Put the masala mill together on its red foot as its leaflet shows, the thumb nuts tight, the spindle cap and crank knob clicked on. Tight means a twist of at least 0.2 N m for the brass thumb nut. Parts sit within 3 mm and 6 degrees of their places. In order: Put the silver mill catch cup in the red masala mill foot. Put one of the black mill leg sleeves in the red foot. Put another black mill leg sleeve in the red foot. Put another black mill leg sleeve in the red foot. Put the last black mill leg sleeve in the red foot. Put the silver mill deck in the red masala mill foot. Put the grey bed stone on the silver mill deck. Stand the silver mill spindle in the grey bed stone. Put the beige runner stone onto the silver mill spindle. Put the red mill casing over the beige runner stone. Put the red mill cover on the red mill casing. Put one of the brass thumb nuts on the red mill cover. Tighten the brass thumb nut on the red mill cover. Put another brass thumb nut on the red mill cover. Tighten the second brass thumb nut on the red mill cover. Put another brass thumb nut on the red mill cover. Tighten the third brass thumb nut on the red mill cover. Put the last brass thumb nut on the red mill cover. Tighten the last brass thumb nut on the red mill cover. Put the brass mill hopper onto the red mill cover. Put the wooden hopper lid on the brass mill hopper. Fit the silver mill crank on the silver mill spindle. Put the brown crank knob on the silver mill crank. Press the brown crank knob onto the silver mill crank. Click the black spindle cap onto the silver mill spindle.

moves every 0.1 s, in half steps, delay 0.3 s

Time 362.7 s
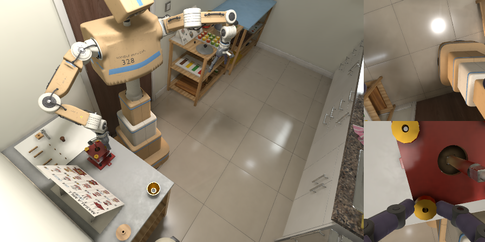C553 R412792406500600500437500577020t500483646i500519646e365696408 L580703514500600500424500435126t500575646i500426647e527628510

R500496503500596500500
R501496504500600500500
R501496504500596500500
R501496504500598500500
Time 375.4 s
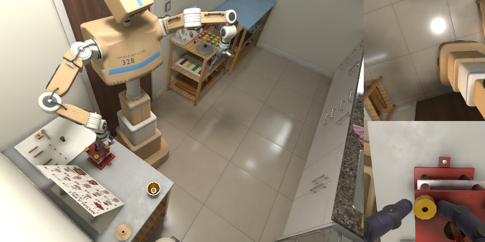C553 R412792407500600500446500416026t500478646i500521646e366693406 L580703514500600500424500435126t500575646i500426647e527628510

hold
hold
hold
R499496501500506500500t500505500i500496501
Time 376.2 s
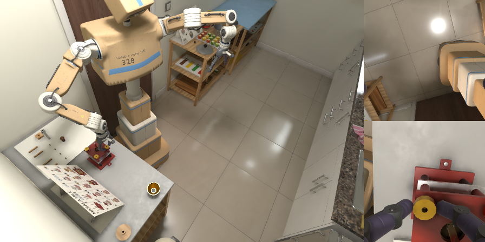C553 R412792407500600500447501415023t500481646i500520647e367692406 L580703514500600500424500435126t500575646i500426647e527628510

R500498503499616501500t500510496i500484494
R500496503500616500500t500511496i500484494
R500496503500614500500t500511496i500484494
R500496503500616500500
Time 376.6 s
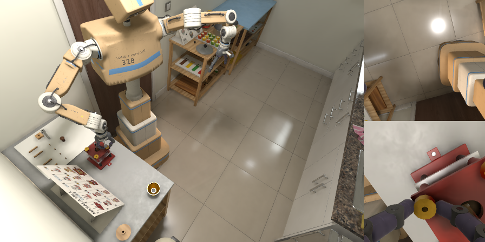C553 R412792407500600500405500470020t500482646i500518646e366693406 L580703514500600500424500435126t500575646i500426647e527628510

R500496503500614500500
R500496503499616501500
R500496503499616501500
R500496503500618500500e503504500
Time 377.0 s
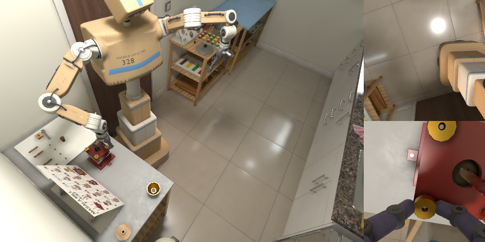C553 R412792407500600500416500554019t500482646i500518646e365695408 L580703514500600500424500435126t500575646i500426647e527628510

R500496503500616500500
R500496503500618500500
R500498503500616500500
R500496503500614500500
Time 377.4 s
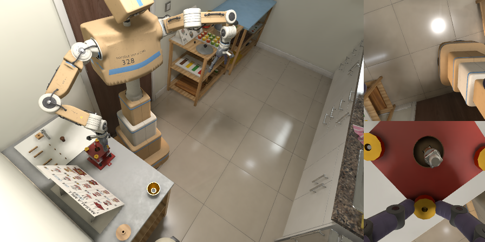C553 R412792407500600500488500599019t500482646i500518646e365697408 L580703514500600500424500435126t500575646i500426647e527628510

R501496504500610500500
R501498504500568500500
R501496504500524500500
hold
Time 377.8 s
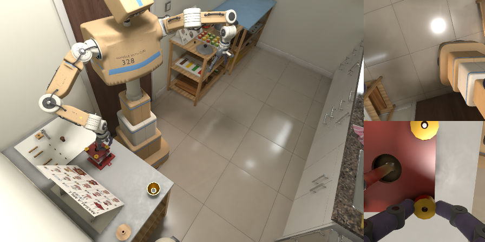C553 R412792407500600500568500573019t500482646i500518646e364699409 L580703514500600500424500435126t500575646i500426647e527628510

hold
R501496504500494500500t500508497i500488496
R501496504500482500500t500503499i500496499
R500496503500442500500t500499500i500501500
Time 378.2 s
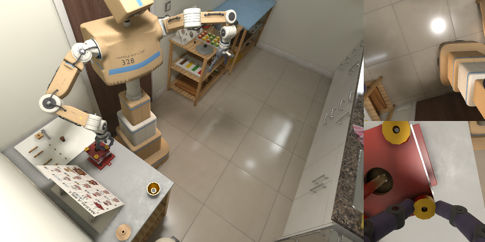C553 R412792407500600500582500558019t500482646i500518646e364700410 L580703514500600500424500435126t500575646i500426647e527628510

R500496503500404500500t500497500i500503500
R500496503500388500500i500503500
R500498503499386499500
R500498503499384499500e504488493
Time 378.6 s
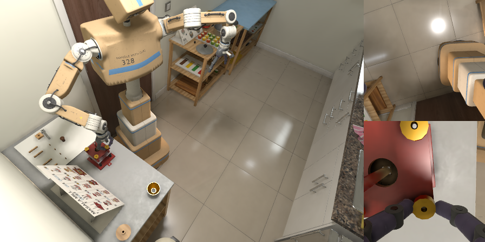C553 R412792407499600500560500580022t500480646i500519647e364699410 L580703514500600500424500435126t500575646i500426647e527628510

R499496501500384500500
R499496501500382500500
R499498504500382500500
R500496503500382500500
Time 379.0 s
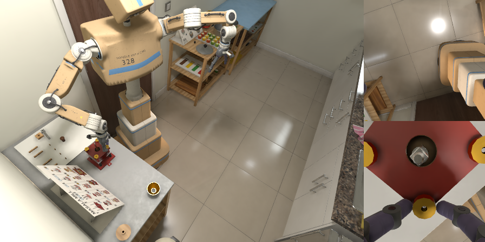C553 R412792407500600500478500598026t500479646i500521647e365697409 L580703514500600500424500435126t500575646i500426647e527628510

R500496503500384500500
R500498503499386499500
R500498503499386499500
R500496503500384500500t500499500
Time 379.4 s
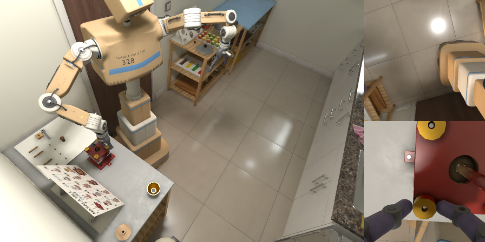C553 R412792407500600500410500544026t500479646i500521647e365696408 L580703514500600500424500435126t500575646i500426647e527628510

R500496503500384500500e511486492
R499498504500384500500
R500496503500394500500
R500496503500432500500
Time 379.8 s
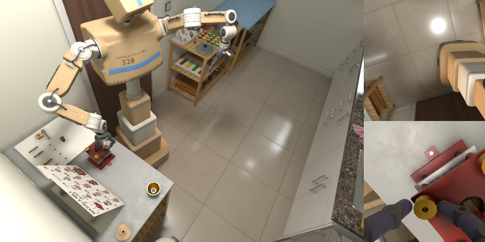C553 R412792407500600500409500459027t500478646i500521647e366694407 L580703514500600500424500435126t500575646i500426647e527628510

hold
hold
R499498501
hold
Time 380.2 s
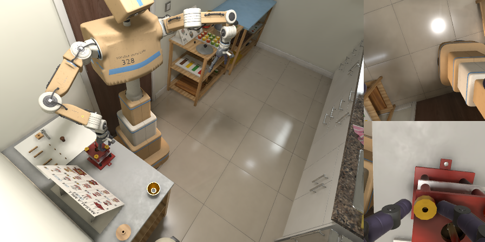C553 R412792407500600500450500413027t500478646i500521647e367692406 L580703514500600500424500435126t500575646i500426647e527628510

hold
R500496503500506500500t500505500i500495500
R500496503500518500500
R500498503500556500500t500505500i500495500
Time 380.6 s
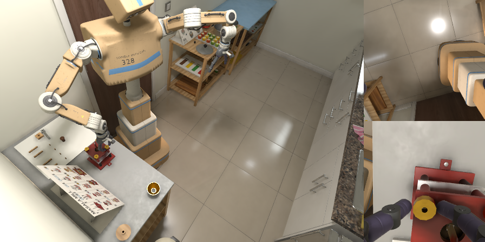C553 R412792407500600500450500414027t500478646i500521647e367692406 L580703514500600500424500435126t500575646i500426647e527628510

R500498503500596500500t500501499i500497499
R499498504500612500500t500505498i500491497
R499498504499616501500t500509496i500485494
R500496503499618501500t500511496i500483493
